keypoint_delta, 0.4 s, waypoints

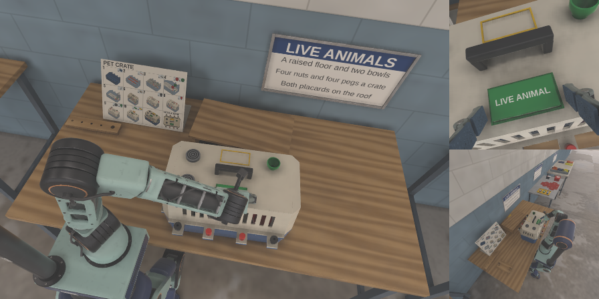R 68 894 459, 7 84 54, 99 0 -12, 114. Base. Camera 1192, 4 81 58, 100 -5 0

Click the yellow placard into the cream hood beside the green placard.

R499455528500500498500500498 B500500500
